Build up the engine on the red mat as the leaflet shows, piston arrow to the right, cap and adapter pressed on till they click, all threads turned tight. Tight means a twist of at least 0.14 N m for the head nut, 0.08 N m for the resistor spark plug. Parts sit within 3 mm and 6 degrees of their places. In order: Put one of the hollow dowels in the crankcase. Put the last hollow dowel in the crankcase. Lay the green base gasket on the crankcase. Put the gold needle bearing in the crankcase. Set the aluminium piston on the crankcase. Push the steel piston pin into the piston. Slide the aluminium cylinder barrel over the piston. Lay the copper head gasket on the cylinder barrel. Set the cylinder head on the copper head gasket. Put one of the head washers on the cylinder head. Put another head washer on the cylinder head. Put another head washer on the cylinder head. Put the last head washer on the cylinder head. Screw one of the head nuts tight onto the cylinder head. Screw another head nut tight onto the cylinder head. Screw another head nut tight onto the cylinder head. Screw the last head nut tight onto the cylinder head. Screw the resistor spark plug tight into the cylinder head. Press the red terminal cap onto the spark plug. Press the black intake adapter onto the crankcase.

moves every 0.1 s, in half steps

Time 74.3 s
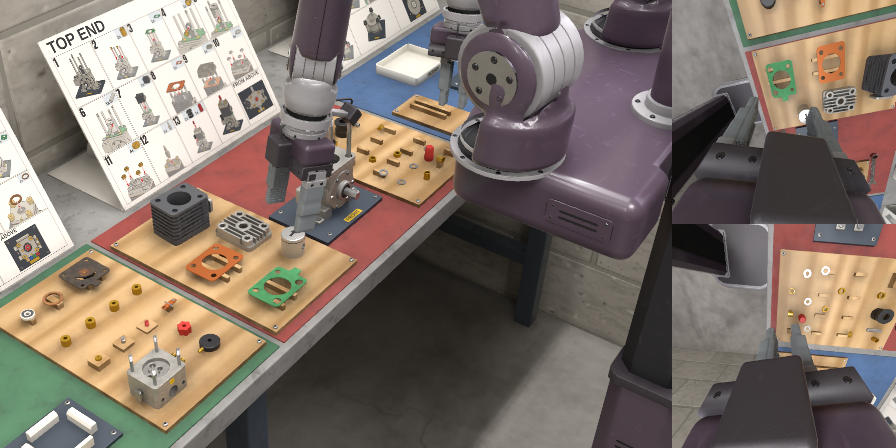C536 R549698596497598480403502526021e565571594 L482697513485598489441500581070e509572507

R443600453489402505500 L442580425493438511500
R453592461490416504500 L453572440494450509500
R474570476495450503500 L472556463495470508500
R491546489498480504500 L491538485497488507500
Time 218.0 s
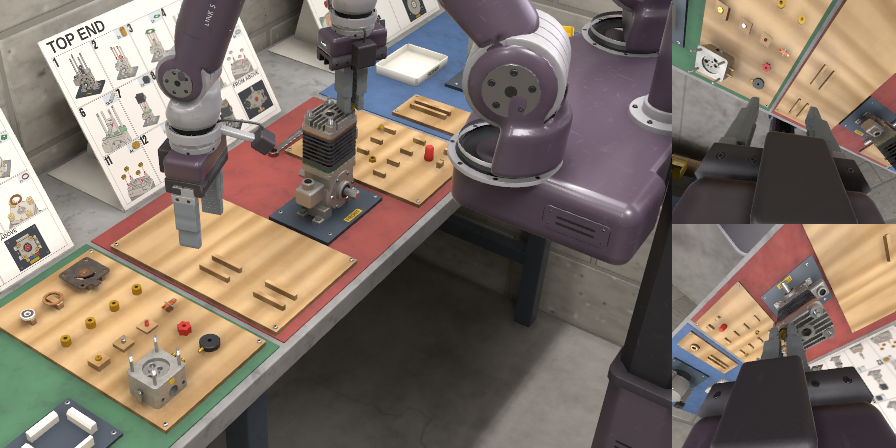C536 R506681570500600500411500455012e546567561 L455688499500600500526500596068e488569490

R504498500500574500500
R504498500500604500500
R503498501500614500500
R502498499500616500500
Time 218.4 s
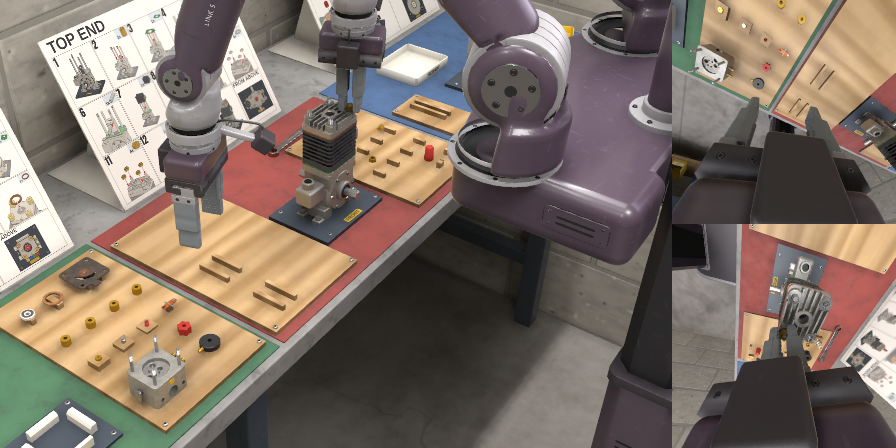C536 R506681570500600500404500530012e546567561 L455688499500600500526500596068e488569490

R502498499500616500500
R502498499498616501500
R502498499498616501500
R503498501498616501500
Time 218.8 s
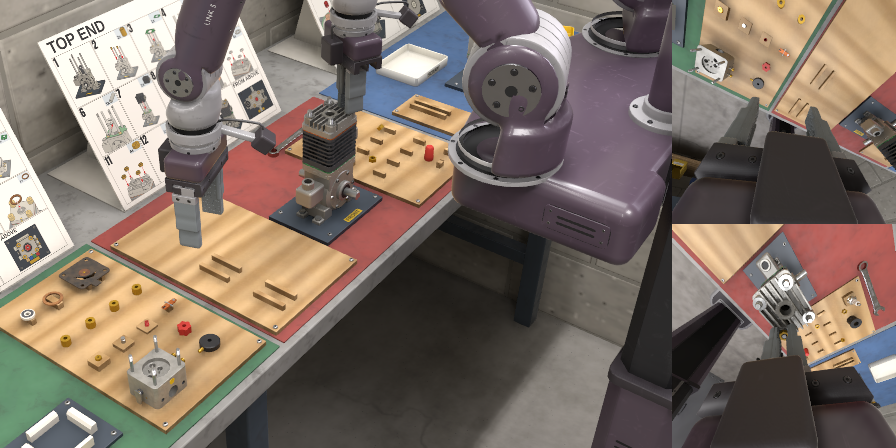C536 R506681570500600500461500592012e546567561 L455688499499600500526500596068e488569490

R503498501498616501500
R503498501500616500500
R503498501500616500500
R503498501498614501500
